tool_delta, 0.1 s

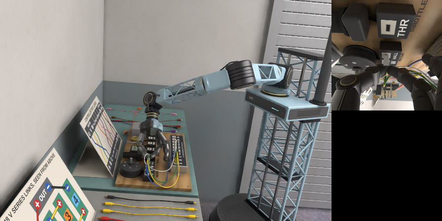R -22 703 1387, 0 77 -63, 100 0 1, 1, tips 0 -15 176, 30 81 178, 0 10 176, -30 81 178. Base. Camera 1612, 3 32 95, 100 -8 0

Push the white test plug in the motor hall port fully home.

R504500503500500500499t500513494i500500500m500486494r500501500 B500500500
